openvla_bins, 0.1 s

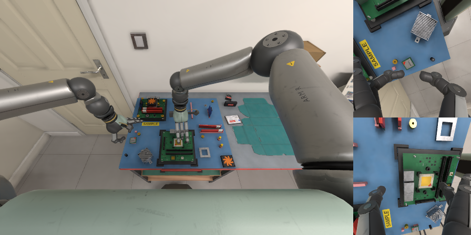R 23 63 686, 3 73 69, 11 68 -73, 118, tips 0 -69 146, 23 101 130, 0 67 147, -23 100 131. L -263 96 630, 16 62 77, -46 74 -49, 29, tips 0 24 129, 23 -103 129, 0 -22 130, -23 -103 129. Base. Head 0 54. Camera 692, 0 -58 -81

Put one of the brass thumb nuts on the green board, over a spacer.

147 129 128 132 111 107 204 128 130 128 128 128 128 128 125 128 128 128 128 132 123 137 133 144 155 60 128 128 128 128 128 128 128 128 128 128 128 128 128 128 128 128 128
